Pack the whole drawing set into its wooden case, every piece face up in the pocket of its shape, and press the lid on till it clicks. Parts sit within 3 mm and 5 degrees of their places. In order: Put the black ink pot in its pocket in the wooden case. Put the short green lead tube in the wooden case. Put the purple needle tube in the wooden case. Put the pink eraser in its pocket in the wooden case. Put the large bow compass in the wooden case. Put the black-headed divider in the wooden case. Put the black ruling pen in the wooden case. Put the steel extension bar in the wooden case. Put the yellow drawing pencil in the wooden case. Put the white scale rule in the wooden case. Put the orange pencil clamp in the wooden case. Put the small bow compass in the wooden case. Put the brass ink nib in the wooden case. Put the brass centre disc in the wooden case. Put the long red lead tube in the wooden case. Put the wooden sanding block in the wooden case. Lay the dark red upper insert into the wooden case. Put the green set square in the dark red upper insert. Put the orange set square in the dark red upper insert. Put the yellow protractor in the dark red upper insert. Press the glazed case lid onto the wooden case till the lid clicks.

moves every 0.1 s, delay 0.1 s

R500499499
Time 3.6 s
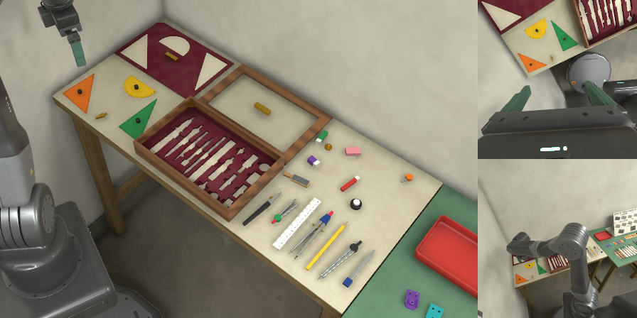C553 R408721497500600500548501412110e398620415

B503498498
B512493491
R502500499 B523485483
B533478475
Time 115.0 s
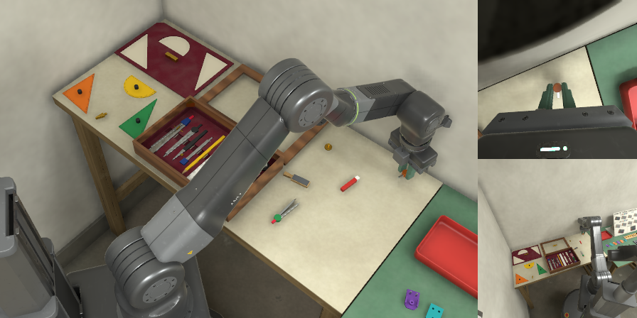C553 R606783453510599507556500417016e526677418

R456483496499467501500
R453486497499464501500
R452489497499464502500
R453491496499464501500
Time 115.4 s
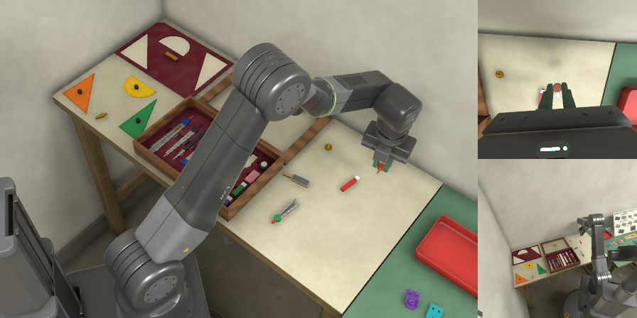C553 R588775452506599509588499453016e515665414

R453492496499464501500
R453493496499464501500
R453494496499464501500
R453495495499464500500
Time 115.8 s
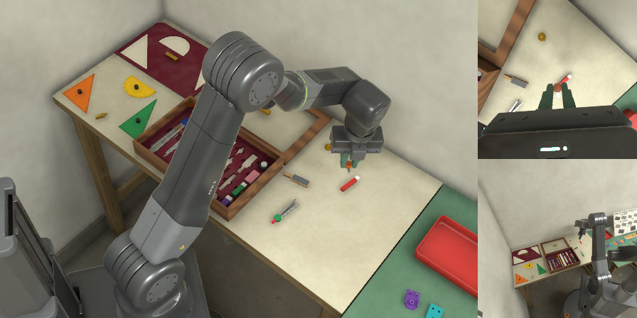C553 R567772451499600509600500507016e503657411

R453496495499464500500
R453497496499464500500
R453498496499464500500
R453498495499464500500
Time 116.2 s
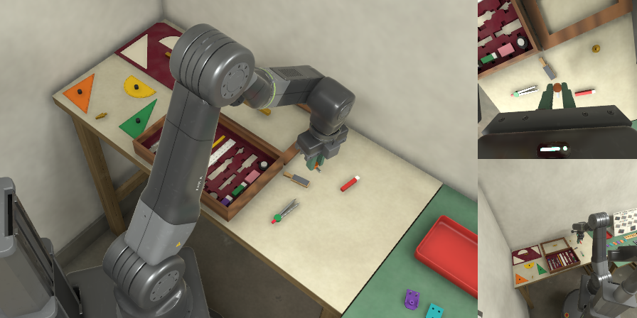C553 R546770450496600506581500558016e491651407

R454499495500464500500
R454500495500465500500
R454501496500465499500
R454502496500464499500
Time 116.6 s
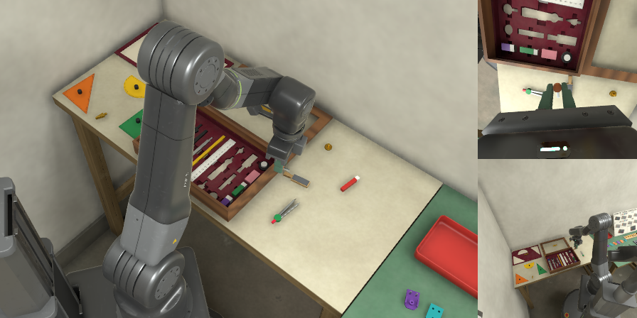C553 R526770448495600502538500592016e480646404

R454504495500464500500
R455506495500464500500
R455508496500464499500
R455510497501465500500
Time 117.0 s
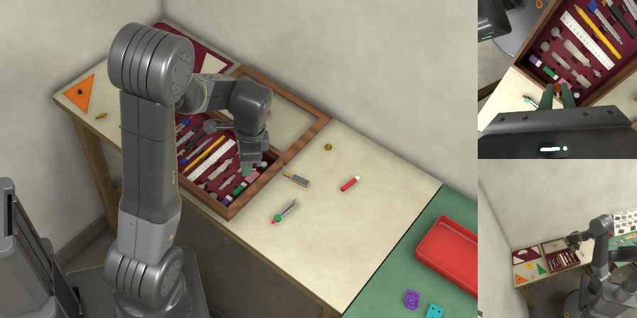C553 R506772447496600499483500599016e470643400

R456511496501466500500
R462511496501470500500
R469511497501476500500
R479511498500484501500
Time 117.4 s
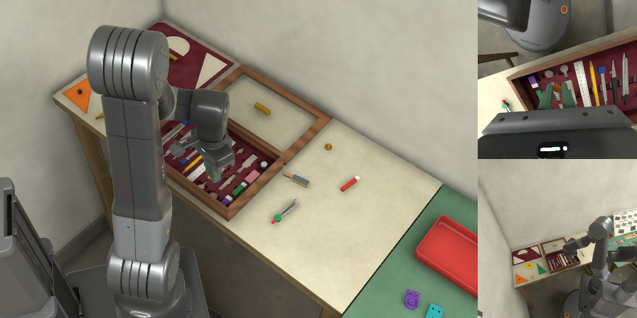C553 R487777445499600498437501577016e463643399

R488511499500490501500
R495509500
R499507499
R500505499
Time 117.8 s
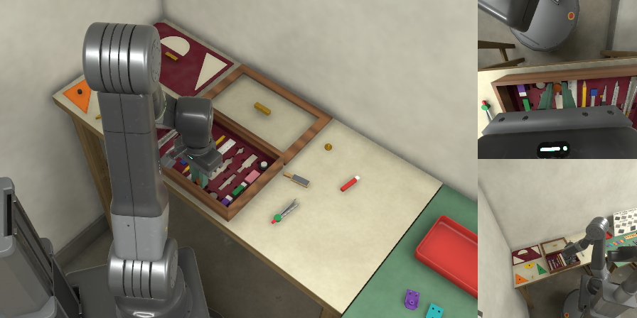C553 R480782445499600498424500565016e461644403

R500503499
hold
hold
hold
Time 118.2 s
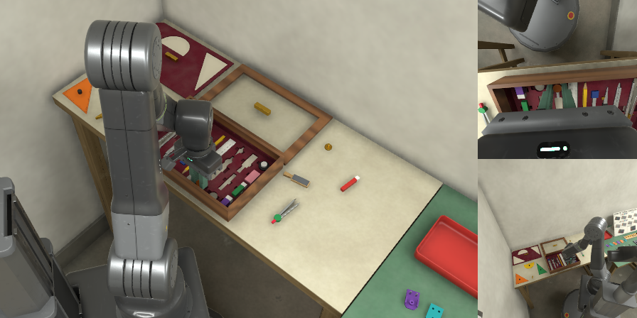C553 R480784445499600498424500565016e461644405

hold
R501500500
R502500500
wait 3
R500501499500499500500
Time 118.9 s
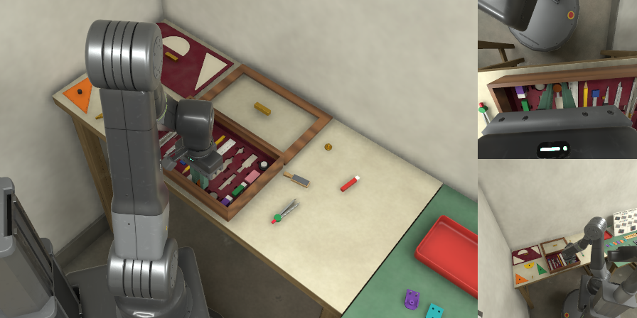C553 R480784445499600499424500565016e461644405

R500503499500498500500
R500503498
R499503498
R500504498496500503500
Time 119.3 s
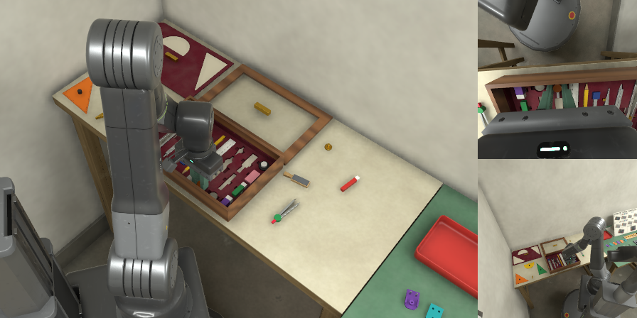C553 R480785445499600498423500564016e461645406

R500504499492500506500
R500502500494500505500
hold
hold
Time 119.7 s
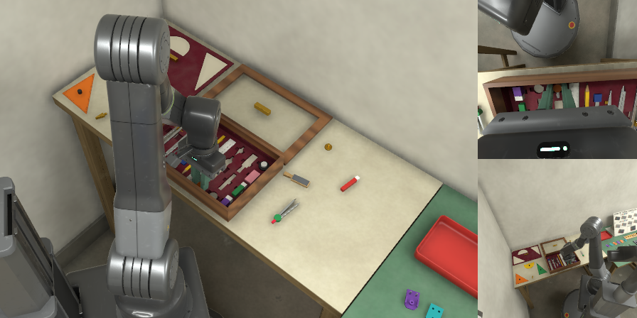C553 R480786445493599491423500564016e463646411

hold
R500500499500500500510
R500500499500500500505
hold
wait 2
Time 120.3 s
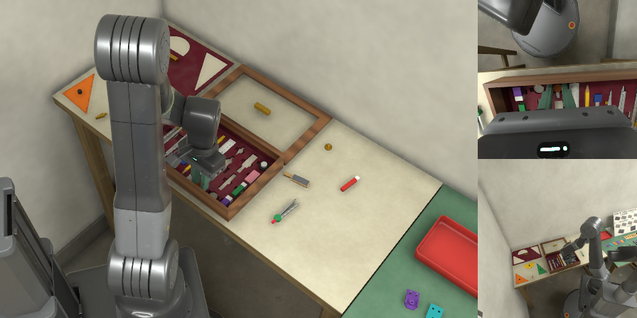C553 R480786445493599491423500564021e463646411

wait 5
R501501499
hold
hold
R501495499
R502490498500501500500
R503487498500506500500
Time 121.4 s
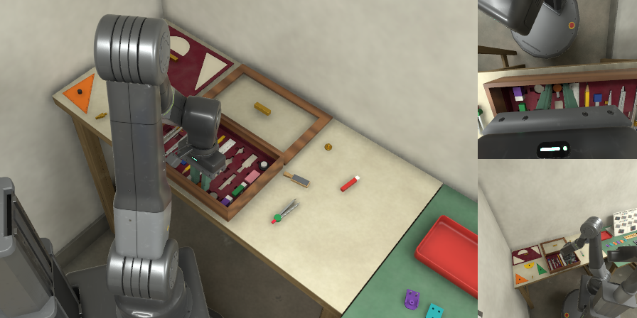C553 R480785445492599491423500564021e463646410

R506488497500511500500
R510489496501518499500
R514490495501525499500
R517491495501530499500
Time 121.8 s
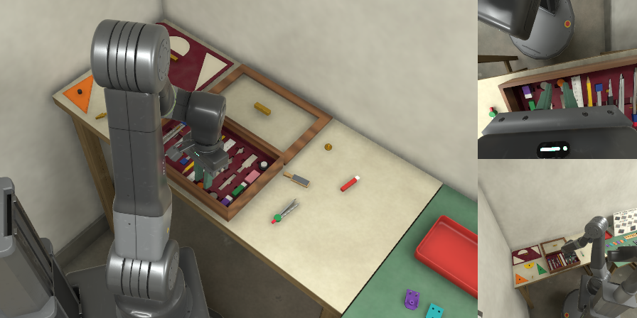C553 R483780444492599493435500576021e464644404

R518492494500534499500
R519492494500535499500
R519492494500535498500
R519493493500535498500
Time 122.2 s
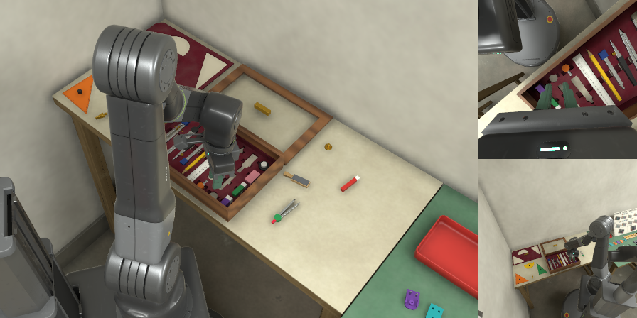C553 R491776442490600498480500598021e466642398

R519493493500535498500
R520494493499535499500
R520495494499535499500
R520495494499535498500
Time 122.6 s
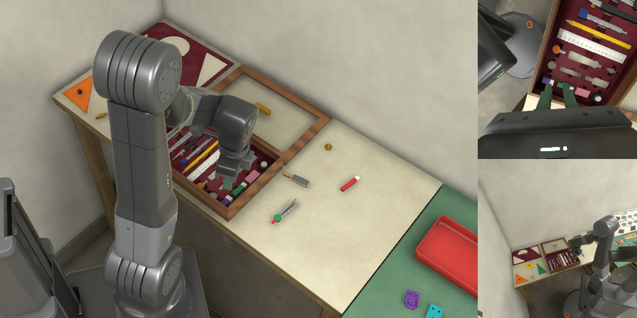C553 R499773439492600503534500594021e468641394

R519496493499534498506
R519497493499535499500
R520498493499535499500
R520500493499535498500
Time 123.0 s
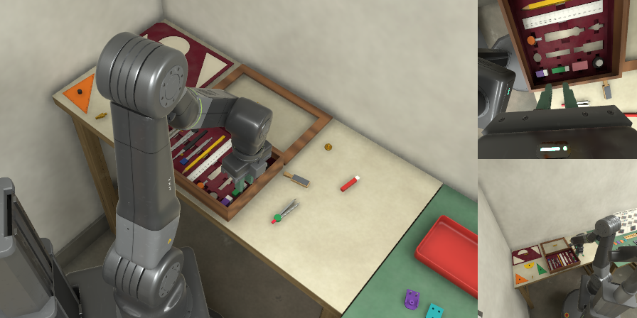C553 R508772436496600504577501563021e470641392

R519502493499535499500
R519504492499535499500
R519506492498535499500
R519508493498535500500
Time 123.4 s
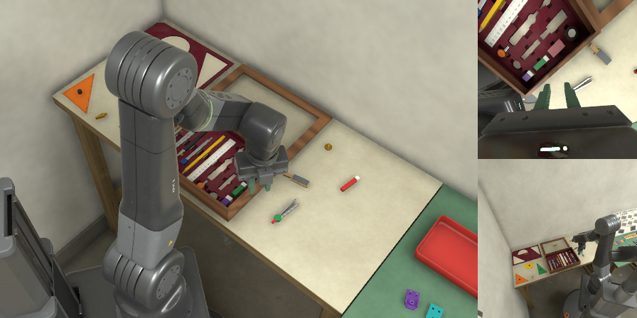C553 R517773433499600504599500514027e473642393

R519510493499535500500
R519511492499535500500
R518511493499533500500
R516511494499529500500
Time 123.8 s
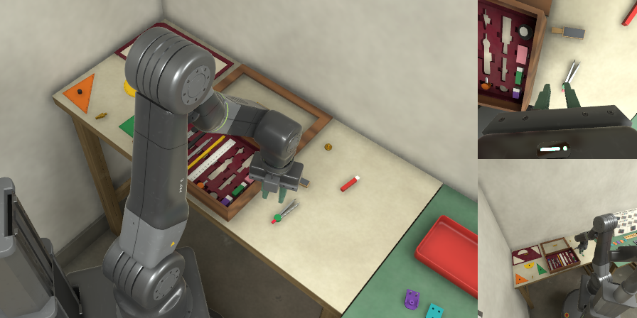C553 R525777430500600502592500461027e479644397

R513511495499524500500
R508509496499517500500
R504508497499510500500
R502505498
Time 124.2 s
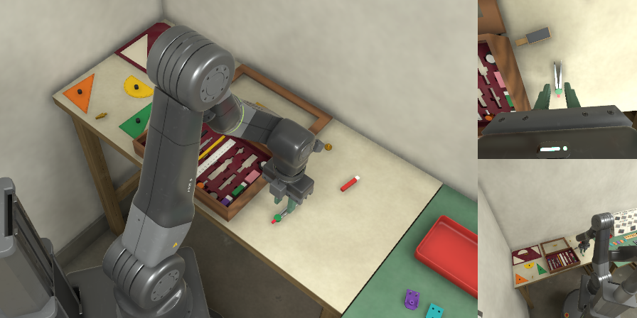C553 R531782428500600500572500431027e486647402

R500503499
hold
hold
hold
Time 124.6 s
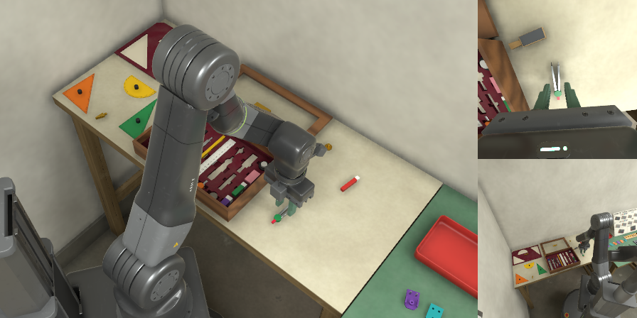C553 R531784427500600500570500428027e487648403

hold
hold
R499499500
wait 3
R500506499
R499512500
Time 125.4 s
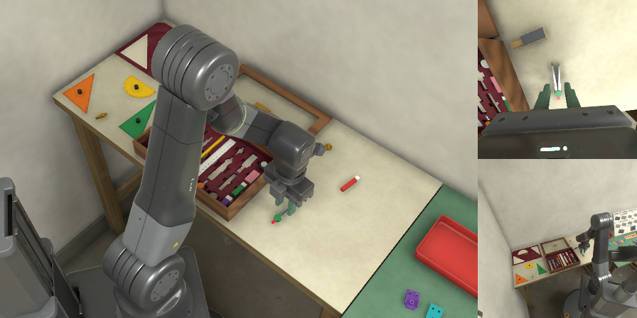C553 R531783428500600500570500428027e487647403

R499512500
R500508499
R500504499
hold
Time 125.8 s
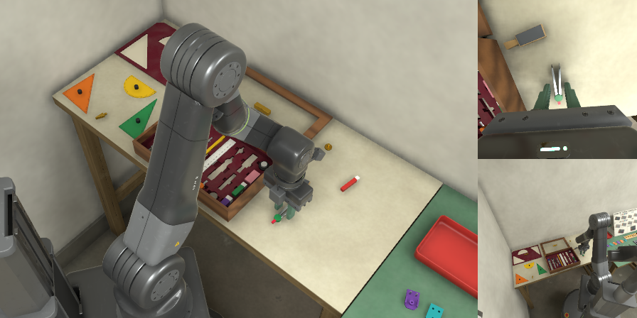C553 R531788428500600500570500428027e490650406

hold
R500499499501500500473
hold
R499499499500500500500
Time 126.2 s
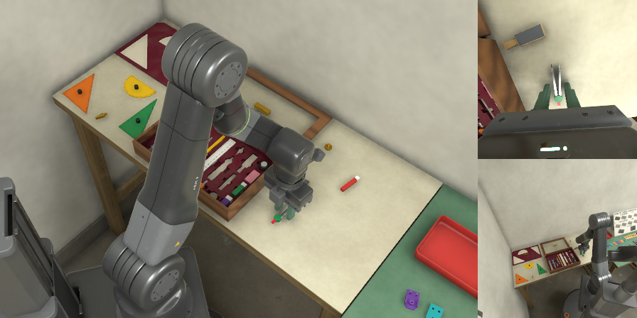C553 R531788428500600500570500428027e490650406

hold
R500500500
hold
hold
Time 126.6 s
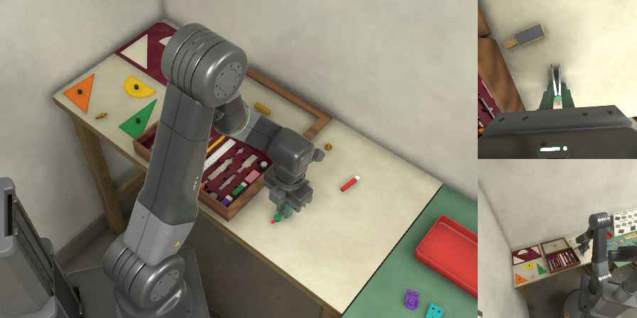C553 R531788428500600500570500428014e490650406

hold
R499494500500499500500
R498487500500497500500
R496482502500491500500
R493480505500484500500
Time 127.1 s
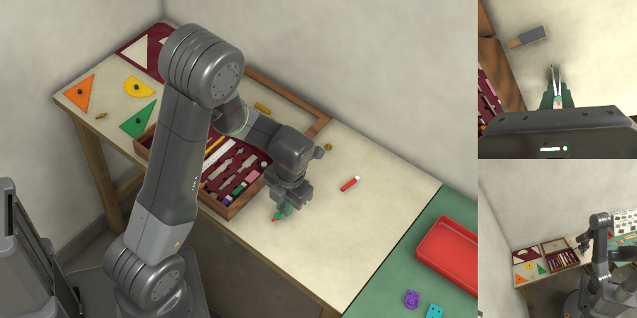C553 R531786428500600500571500430014e488648404

R489478508500476500500
R487478510500469501500
R485480511499465501500
R485482512499464500500
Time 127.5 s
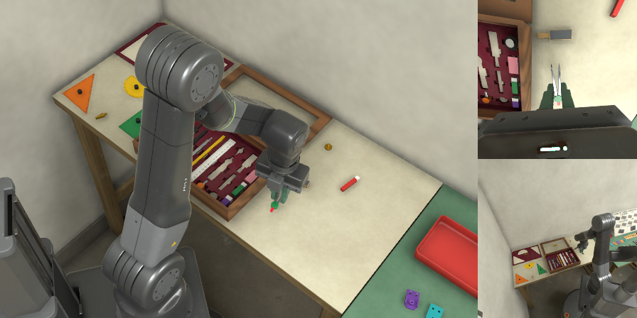C553 R527777431500600500591500459014e480645399

R485485512500463500500
R485489512500463501500
R485493512500463501500
R485496512500463500500
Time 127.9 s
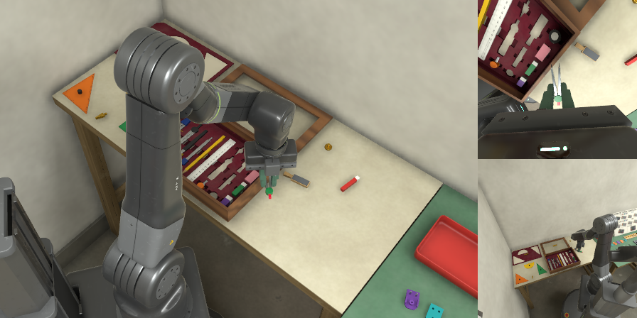C553 R520770437500600499599500514014e474643396

R485498511499463500500
R484500512499463500500
R485501512500463500500
R485502512500463500500
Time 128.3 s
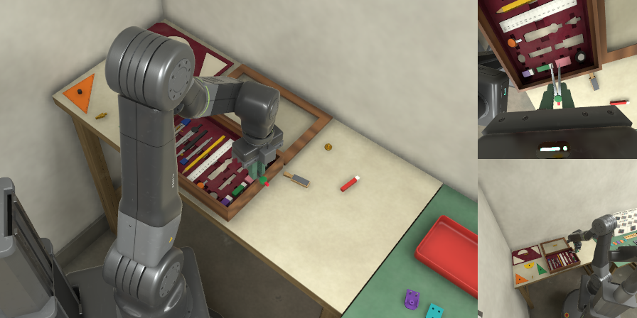C553 R513769443501600498575500566014e471643397

R485504512500463500500
R485505512500463500500
R485506512501463500500
R485508512501463500500
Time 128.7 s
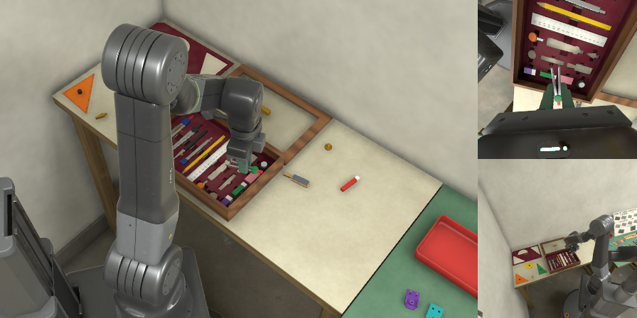C553 R507771448503600499527501596014e469643400

R485509513500463500500
R485509513500463500500
R485510513501464500500
R485510511501465500500
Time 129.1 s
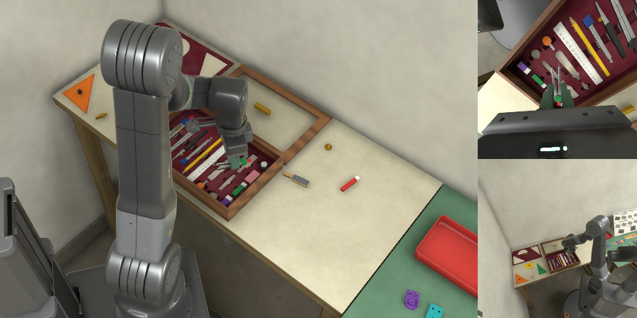C553 R500775455504600500471501596014e467644405

R487510510501469500500
R490510508501475500500
R493509505500482500500
R496508503500489500500
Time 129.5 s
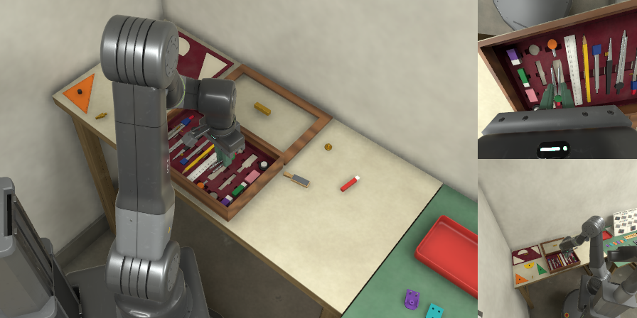C553 R494780459503600503430500572014e466646410

R498507501
R499507499
R500504499
R501502499
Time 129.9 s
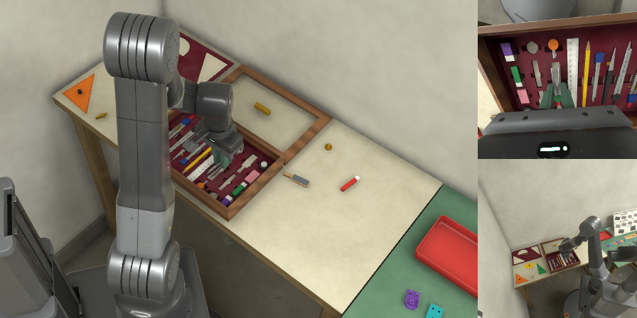C553 R493783460503600503424500565014e466648414

hold
hold
hold
R500500499500499500500
R500502500
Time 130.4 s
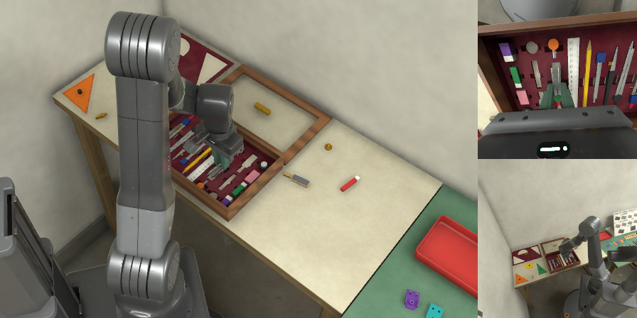C553 R493784460503600503424500565014e466648414

R500503500
R500503499
R500503499499500502500
R500503499497500503500
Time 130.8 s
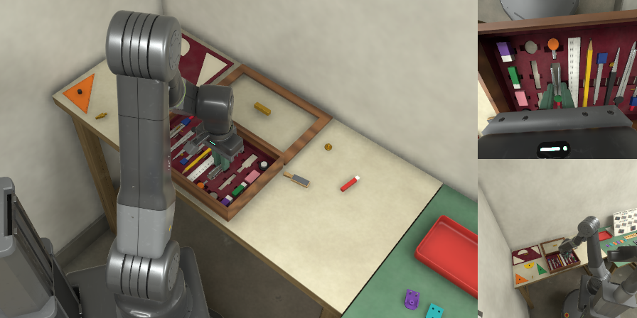C553 R493786460503600503423500564014e467649416

R500502499
hold
hold
R500499499
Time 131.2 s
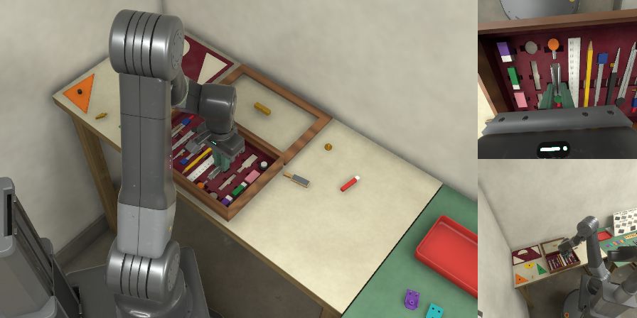C553 R493786460501600500423500564014e467649417

R500498499
hold
R501498499
R501499499498501502500
R500500499497501503500
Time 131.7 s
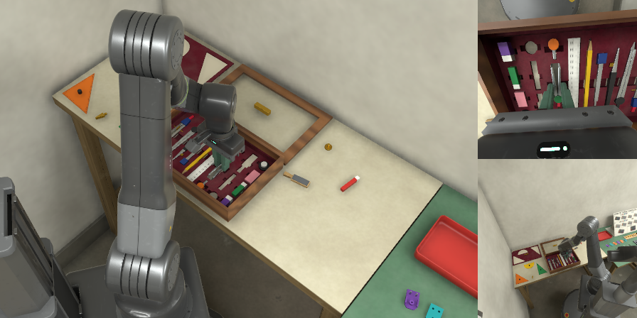C553 R493786460500600500423500564014e467649417

R500501500497500503500
R501501499
R500501499499500501500
hold
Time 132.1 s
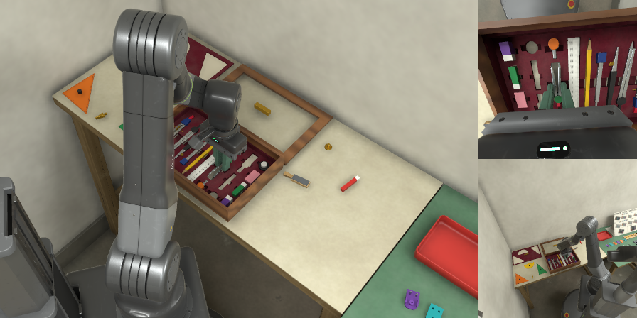C553 R493786460497600496424500565014e469650419

hold
R500500499500500500510
R500500499500500500505
hold
hold
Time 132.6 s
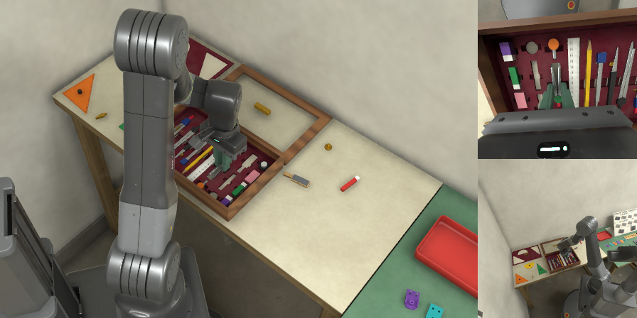C553 R493786460496600496424500565015e469650419

R500500500
hold
hold
hold
R500493499
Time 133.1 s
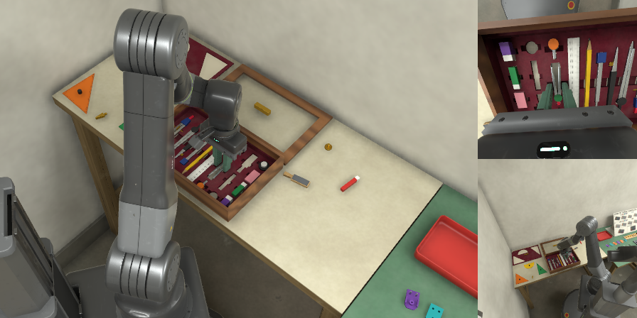C553 R493786460496600496424500565019e469651419

R498486500
R492483503500501500500
R483484508500502500500
R472485515500504499500
